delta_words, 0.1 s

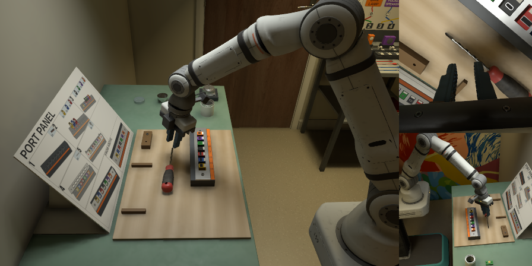R -66 584 729, -17 98 10, 66 19 -73, 22. Base. Camera 674, 2 60 80, 100 -3 0

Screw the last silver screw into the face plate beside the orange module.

R left 33 down 6 away 36 tipaway 2 ccw 18 tipright 3
